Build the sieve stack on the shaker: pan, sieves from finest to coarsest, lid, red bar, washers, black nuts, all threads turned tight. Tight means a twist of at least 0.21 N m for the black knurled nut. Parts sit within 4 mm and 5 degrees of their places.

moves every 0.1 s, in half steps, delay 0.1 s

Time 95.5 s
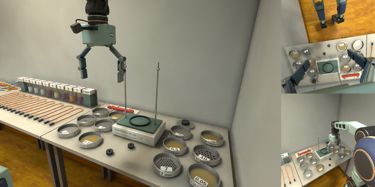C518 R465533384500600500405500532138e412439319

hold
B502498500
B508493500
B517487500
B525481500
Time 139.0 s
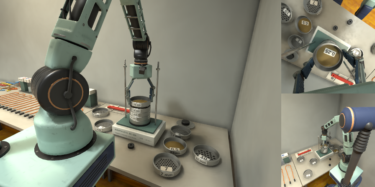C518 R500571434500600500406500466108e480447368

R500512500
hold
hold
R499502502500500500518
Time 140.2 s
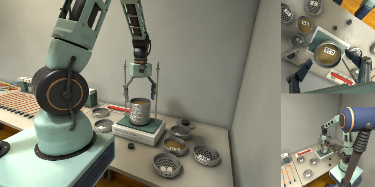C518 R500568434500600500406500466126e480447367

R472486450
R469494431
R484506423
R508516423499502502500
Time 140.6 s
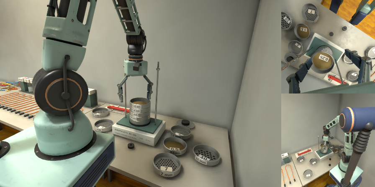C518 R494565422501600500406501466126e471442359

R537530435
R558544447
R576554460
R584556472
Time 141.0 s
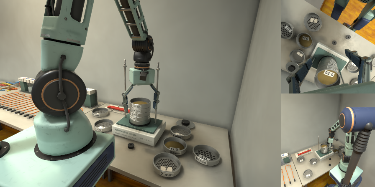C518 R503573408500600500406500467126e471441354

R589556479
R589556482
R589556482500498497500
R588558483
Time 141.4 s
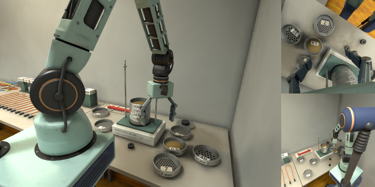C518 R522585403499600500406499466126e487447359

R583564489
R572566496
R547560498
R521550500
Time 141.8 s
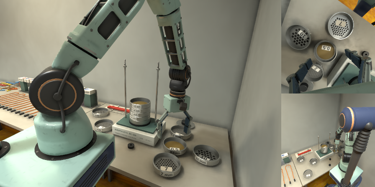C518 R539599401499600500406499466126e504458363

R507532501
R502514501
R500504500
hold
